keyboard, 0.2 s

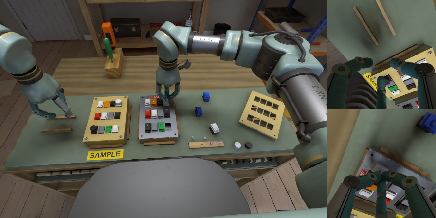R 16 474 435, 0 100 0, 7 0 -100, 1, tips 0 -9 146, 7 5 146, -8 4 146. L -350 429 321, 0 100 0, -6 0 100, 37, tips 0 27 146, 23 -14 147, -23 -14 147. Base. Head -4 52. Camera 577, 0 79 61, 100 0 0

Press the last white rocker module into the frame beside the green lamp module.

R> d34 r3 s22 q2 z32 thumb 0 -14 1 index 12 6 0 middle -11 7 1 L> x1
